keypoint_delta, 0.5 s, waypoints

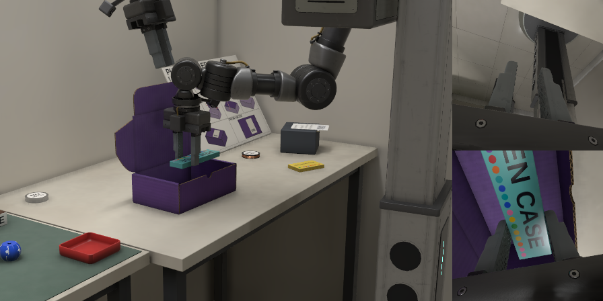R -93 437 1613, 0 100 0, 81 0 -58, 39. L -124 169 1374, 28 95 -13, 43 0 90, 25. Base. Camera 540, 0 25 97, 100 0 0

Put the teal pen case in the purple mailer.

R503550483484493514477504521 L499500500 B500500500
